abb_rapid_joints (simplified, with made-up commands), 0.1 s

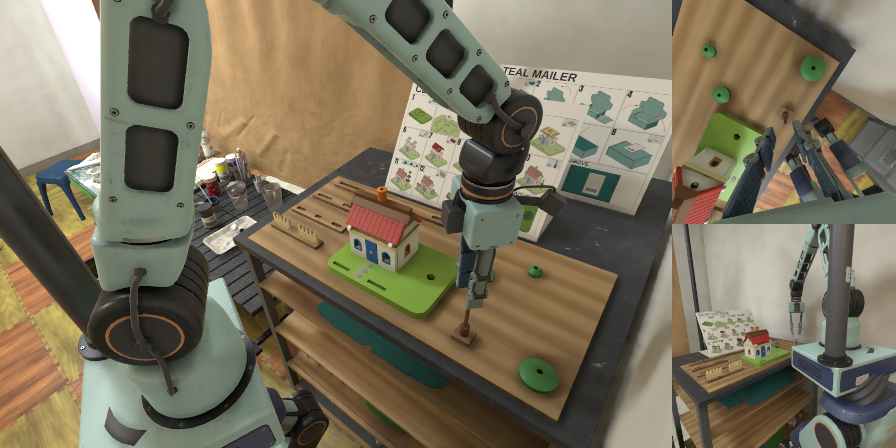R joints 16 18 8 117 -3 46 17, 441 -64 138, 0 1 -100, -40 -92 -1, 32. Torso joints 309. Base. Camera 113 -353 598, 30 74 -61, 89 -45 -11
MoveAbsJ [16.2,17.6,8.1,116.5,-2.8,46.0,17.1], v10, fine, tool0;
g_MoveTo 32.1;
Set_torso [308.7];
Set_base [0.0,0.0,0.0];

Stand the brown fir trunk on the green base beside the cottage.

MoveAbsJ [17.7,19.2,9.6,117.5,-4.4,43.3,18.2], v150, fine, tool0;
